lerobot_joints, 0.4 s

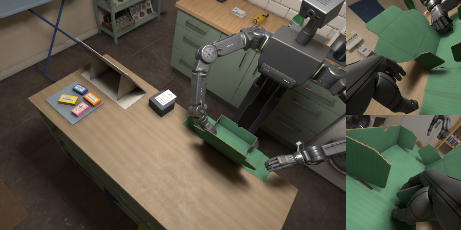R joints 84 29 -130 72 -21 42 88, 490 -114 856, -15 5 -99, -2 100 5, 31, tips 13 19 104, 18 62 106, 4 64 106, -11 63 102, -24 63 92. L joints 85 72 -120 110 87 -3 -12, 485 237 945, 24 -22 -95, -68 66 -32, 52, tips 13 -8 104, 18 -73 105, 3 -70 105, -10 -72 102, -24 -78 91. Torso joints 803. Base. Camera 1210 35 1918, -51 -30 -81, -63 77 12
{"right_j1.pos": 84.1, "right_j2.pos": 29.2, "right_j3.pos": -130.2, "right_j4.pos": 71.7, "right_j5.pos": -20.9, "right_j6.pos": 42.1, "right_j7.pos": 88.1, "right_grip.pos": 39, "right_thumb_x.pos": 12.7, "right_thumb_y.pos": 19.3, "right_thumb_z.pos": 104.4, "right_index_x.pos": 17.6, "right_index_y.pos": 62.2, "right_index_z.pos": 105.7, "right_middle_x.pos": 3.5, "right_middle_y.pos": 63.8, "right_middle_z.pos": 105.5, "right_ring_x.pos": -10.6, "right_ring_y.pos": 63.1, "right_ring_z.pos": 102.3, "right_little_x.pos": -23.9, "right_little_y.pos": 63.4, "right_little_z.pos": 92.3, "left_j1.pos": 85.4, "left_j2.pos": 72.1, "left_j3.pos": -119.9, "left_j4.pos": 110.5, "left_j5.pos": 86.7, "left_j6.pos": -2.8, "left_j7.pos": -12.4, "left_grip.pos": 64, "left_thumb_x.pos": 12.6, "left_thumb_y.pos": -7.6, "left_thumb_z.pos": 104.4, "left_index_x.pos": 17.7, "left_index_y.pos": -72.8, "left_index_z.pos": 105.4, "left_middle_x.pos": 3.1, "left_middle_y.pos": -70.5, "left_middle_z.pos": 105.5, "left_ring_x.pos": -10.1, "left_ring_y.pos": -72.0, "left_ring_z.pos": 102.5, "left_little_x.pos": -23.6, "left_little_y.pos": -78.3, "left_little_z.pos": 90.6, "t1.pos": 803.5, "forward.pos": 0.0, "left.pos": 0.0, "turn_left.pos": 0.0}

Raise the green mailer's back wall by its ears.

{"right_j1.pos": 84.3, "right_j2.pos": 29.3, "right_j3.pos": -130.3, "right_j4.pos": 71.9, "right_j5.pos": -21.0, "right_j6.pos": 42.1, "right_j7.pos": 88.3, "right_grip.pos": 56, "right_thumb_x.pos": 12.5, "right_thumb_y.pos": 7.3, "right_thumb_z.pos": 104.1, "right_index_x.pos": 17.6, "right_index_y.pos": 64.8, "right_index_z.pos": 105.8, "right_middle_x.pos": 3.5, "right_middle_y.pos": 65.8, "right_middle_z.pos": 105.4, "right_ring_x.pos": -10.6, "right_ring_y.pos": 65.7, "right_ring_z.pos": 102.3, "right_little_x.pos": -23.3, "right_little_y.pos": 66.5, "right_little_z.pos": 91.7, "left_j1.pos": 71.8, "left_j2.pos": 64.1, "left_j3.pos": -100.9, "left_j4.pos": 109.9, "left_j5.pos": 105.4, "left_j6.pos": -8.4, "left_j7.pos": -41.8, "left_grip.pos": 50, "left_thumb_x.pos": 12.7, "left_thumb_y.pos": -13.4, "left_thumb_z.pos": 104.5, "left_index_x.pos": 17.7, "left_index_y.pos": -65.1, "left_index_z.pos": 105.5, "left_middle_x.pos": 3.1, "left_middle_y.pos": -66.1, "left_middle_z.pos": 105.5, "left_ring_x.pos": -10.1, "left_ring_y.pos": -66.0, "left_ring_z.pos": 102.5, "left_little_x.pos": -23.2, "left_little_y.pos": -67.7, "left_little_z.pos": 92.0, "t1.pos": 800.2, "forward.pos": 0.0, "left.pos": 0.0, "turn_left.pos": 0.0}
